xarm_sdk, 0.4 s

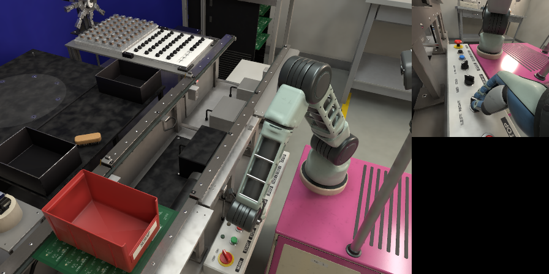R 476 286 714, 45 -28 -85, -64 -76 -8, 4, tips 13 31 104, 16 47 106, 3 48 105, -11 41 103, -24 42 92. Camera 307 1012 1687, 31 -69 -66, -91 -42 1
arm.set_servo_cartesian([476.0, 285.6, 714.1, -174.3, -31.5, -42.9])
arm.set_gripper_position(46)
arm.move_thumb(13.0, 30.8, 104.5)
arm.move_index(16.1, 47.4, 105.9)
arm.move_middle(3.0, 48.1, 104.9)
arm.move_ring(-10.5, 40.9, 102.5)
arm.move_little(-23.6, 42.2, 91.9)

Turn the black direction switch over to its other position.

arm.set_servo_cartesian([475.5, 286.3, 716.0, -174.1, -31.5, -43.0])
arm.set_gripper_position(38)
arm.move_thumb(13.2, 29.8, 104.5)
arm.move_index(16.2, 48.0, 105.9)
arm.move_middle(3.1, 48.9, 105.3)
arm.move_ring(-10.5, 41.9, 102.5)
arm.move_little(-23.5, 43.2, 91.9)
